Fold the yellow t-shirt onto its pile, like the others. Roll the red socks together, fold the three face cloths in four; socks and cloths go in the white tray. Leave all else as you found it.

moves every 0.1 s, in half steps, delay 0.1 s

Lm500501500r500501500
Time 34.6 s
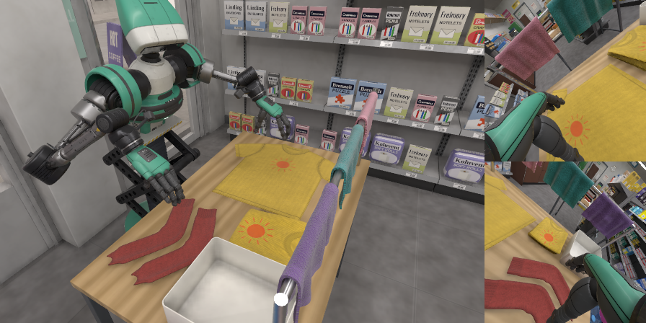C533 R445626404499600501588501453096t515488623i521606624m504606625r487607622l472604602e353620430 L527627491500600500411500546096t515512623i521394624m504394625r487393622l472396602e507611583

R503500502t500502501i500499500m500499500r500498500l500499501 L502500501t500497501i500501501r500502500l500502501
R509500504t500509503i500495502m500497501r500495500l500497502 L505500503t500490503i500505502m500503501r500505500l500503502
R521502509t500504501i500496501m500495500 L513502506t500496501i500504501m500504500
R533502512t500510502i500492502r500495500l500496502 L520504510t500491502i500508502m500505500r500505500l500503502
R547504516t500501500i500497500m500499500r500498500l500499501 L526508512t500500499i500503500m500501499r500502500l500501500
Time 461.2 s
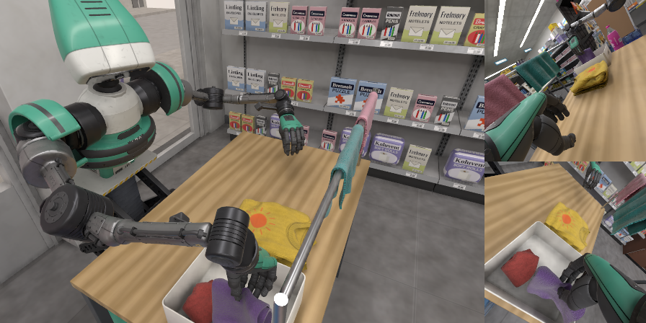C533 R498632332489597479545524586008t516537623i521560625m504560625r487556622l472557609e421596351 L542638477505590458490543590034t514477624i521428626m504429626r487428622l472426609e467619558

R490508479
R487508475
R486508474
R487508475497500501500
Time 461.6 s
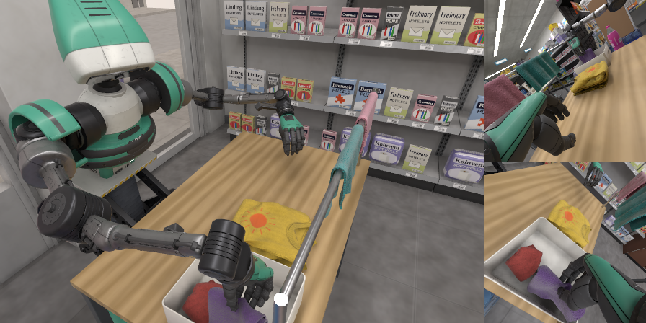C533 R496634328489597479545524586008t516537623i521560625m504560625r487556622l472558609e420597351 L542638477505590458490543590034t514477624i521428626m504429626r487428622l472426609e467619558

R489506476
R490506482
R493508488
R498510496497500501500
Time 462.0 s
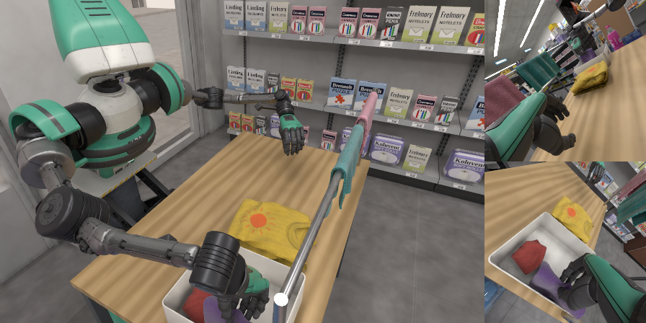C533 R494636324488597478545525585008t516537623i521560625m504560625r487556622l472557609e420596350 L542638477505590458490543590034t514477624i521428626m504429626r487428622l472426609e467619558

R501510503
R502512508496500502500
R505512510
R506512513496500502500
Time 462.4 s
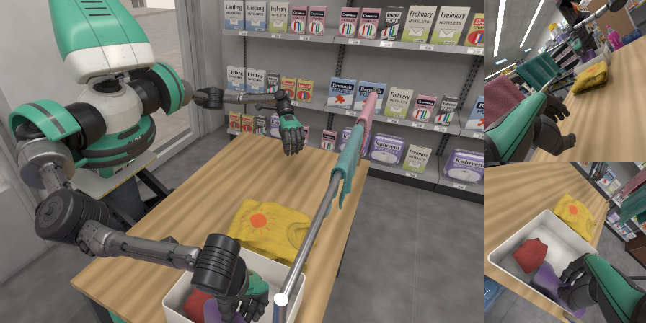C533 R494638325487596476545528585008t516537623i521560625m504560625r487556622l472558609e419598350 L542638477505590458490543590034t514477624i521428626m504429626r487428622l472426609e467619558

R507512514
R507512514496500502500
R510510518
R510510521e502502501
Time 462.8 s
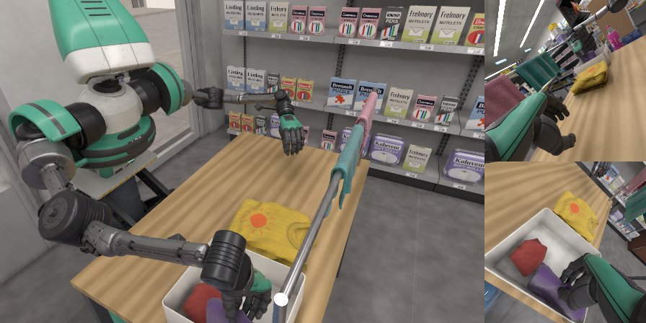C533 R495641327486595473545530584008t516537623i521560625m504560625r487556622l472557609e420599350 L542638477505590458490543590034t514477624i521428626m504429626r487428622l472426609e467619558

R511510524497500501500
R511510524
R513512525497500501500
R513512525
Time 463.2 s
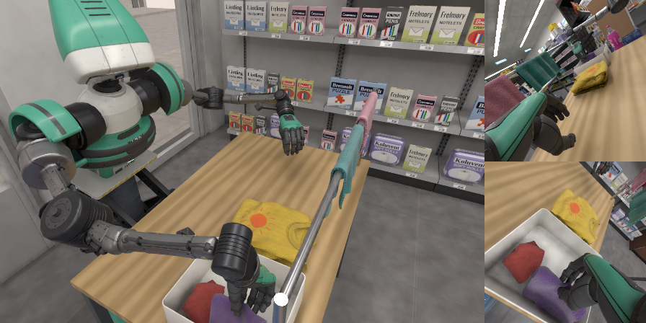C533 R498643332486595472545532584008t516537623i521560625m504560625r487556622l472557609e420600351 L542638477505590458490543590034t514477624i521428626m504429626r487428622l472426609e467619558

R513512525499500502500
R512512522
R510514521
R510516518
